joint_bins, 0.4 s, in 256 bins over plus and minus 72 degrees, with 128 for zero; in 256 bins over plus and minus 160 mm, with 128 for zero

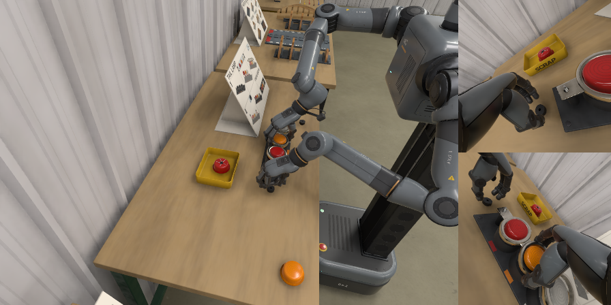R joints 82 32 -93 100 -136 57 -102, 468 85 60, 1 -3 -100, 90 44 0, 64, tips 16 7 123, 27 89 125, 6 84 124, -14 43 56. L joints -11 43 -21 124 5 -70 53, 469 298 41, 0 1 -100, -96 -26 -1, 36, tips 17 -20 123, 26 -73 124, 6 -73 124, -13 -40 67. Torso joints 703. Base. Camera 487 960 767, 15 -72 -68, -97 -23 3

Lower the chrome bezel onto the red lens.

132 131 130 132 132 130 127 128 128 128 128 128 128 128 128 128 128 128 128 128 128 128 128 128 128 128 128 94 128 128 128 128 128 128 128 128 128 128 128 128 128 128 128 128
